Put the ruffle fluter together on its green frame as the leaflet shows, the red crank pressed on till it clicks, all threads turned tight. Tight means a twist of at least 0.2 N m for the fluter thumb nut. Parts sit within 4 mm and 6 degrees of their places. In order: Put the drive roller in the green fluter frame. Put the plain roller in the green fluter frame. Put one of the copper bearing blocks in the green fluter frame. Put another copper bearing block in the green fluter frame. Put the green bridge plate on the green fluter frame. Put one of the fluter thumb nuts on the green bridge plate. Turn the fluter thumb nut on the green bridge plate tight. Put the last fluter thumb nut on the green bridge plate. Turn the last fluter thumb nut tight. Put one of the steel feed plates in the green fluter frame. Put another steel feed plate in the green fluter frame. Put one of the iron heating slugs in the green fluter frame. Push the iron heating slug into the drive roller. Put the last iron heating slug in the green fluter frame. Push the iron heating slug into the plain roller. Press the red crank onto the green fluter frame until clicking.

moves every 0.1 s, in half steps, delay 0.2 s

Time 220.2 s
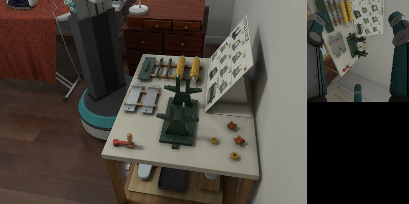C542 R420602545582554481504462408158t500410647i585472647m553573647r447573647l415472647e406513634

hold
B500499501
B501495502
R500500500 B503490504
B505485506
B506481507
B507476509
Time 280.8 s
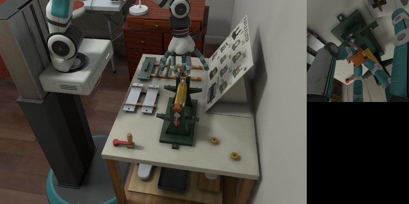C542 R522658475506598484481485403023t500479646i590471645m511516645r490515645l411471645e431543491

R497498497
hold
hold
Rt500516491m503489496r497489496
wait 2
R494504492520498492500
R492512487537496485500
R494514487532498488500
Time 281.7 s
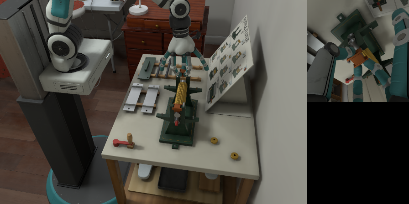C542 R522658475507599486481487403023t500479646i590471645m512515645r489515645l411471645e431543491

R498514493519500494500r496489497
R499512497
R498508499503500499500
R497504503
R497500503
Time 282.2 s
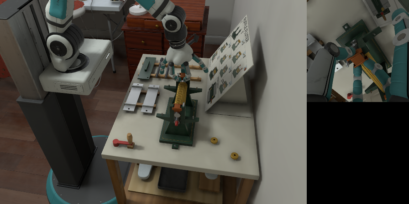C542 R521663474514599506482509402024t500479646i590471645m512515645r488515646l411471645e430543488

R497500501m503490497
R498502499
R497504501493500502500
R497504501486500504500
R499506502480500503500
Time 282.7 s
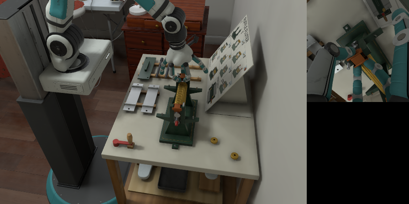C542 R521664474514599506482508402024t500479646i590471645m512516646r488515646l411471645e431543488

R499506502480500503500
R497502501489500502500
R498498499496500501500
hold
R496498499
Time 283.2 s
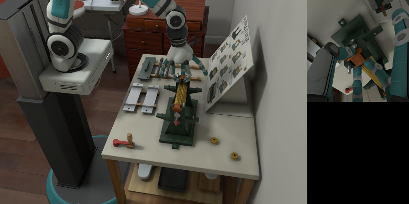C542 R522665475511599491482493402024t500479646i590471645m512516646r488515646l411471645e432544490

Rt500513493m502492497r499492497
Rt500504498m501497499r500497499
Rt500499500m501500500r499500500
Rm501501500r499501500
hold
Rt500500499m501501500r499501500
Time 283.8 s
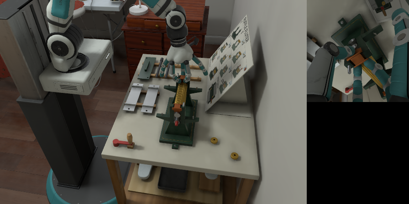C542 R521665475511599491482493402027t500477647i590471645m512516646r488516646l411471645e432544490

Rt500498500m502502500r498502500
Rt500497500m502503500r497503500
Rt500497500r498502500
Rt500499500i510497494m501502500r498503500l490497494
Ri516495490l484495491
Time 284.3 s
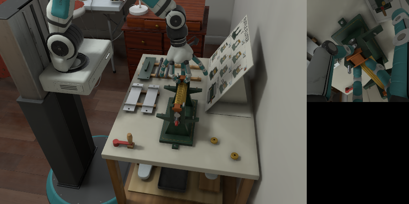C542 R521665475511599491482493402034t500474646i590471645m515520646r485519646l411471645e432544490

Ri516495489m501502500
Ri511496491m501501501r500501500l489496492
Ri508497493m501501501l491497493
Rl493498494
Rt500499500i504499497
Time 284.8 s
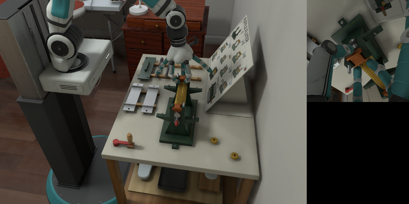C542 R521665475511599491482493402037t500474646i608465633m516521646r484521646l394465635e432544490

hold
R498494499r500501500
R499468502501498498500l499500499
R505438510499494496500t500501500m499499500r501499500
R515416531498482489500t500502500
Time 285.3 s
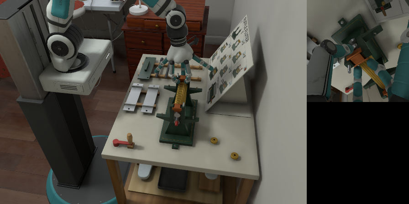C542 R522663475512599491482493402038t500473646i613464629m516522647r484522646l388464630e430543490

R524410553498470482500t500504498i499500501m497497498r502497499l501500501
R514426575496460482500t500501500i500499500m499499500r500500501l500499500
R494456589495452485500t500501500r500500501
R461506586496452499500t500504499i499500501m498497499r502497499l502501502
R436548575497456509500t500500501i500500499m500499500r501499500l500501500
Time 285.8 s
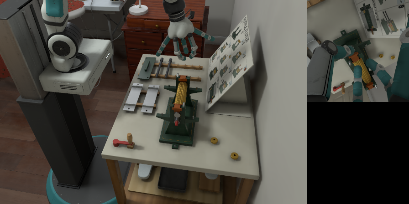C542 R526644489526596493508491401034t500475646i612463630m514520646r485520646l387463629e419541493

R424568567495458513500t500499500m499499499r501499499
R418570565495458515500t500505498i499501500m497496498r504495498l502501501
R416570564495456515500t500501501i503500497m500500501r500500501l499499499
R417570562495454515500t500502499i504499497m499499499r501498499l500499500
R418568560496452518500t500507497i502499499m496495498r504495497l503501503
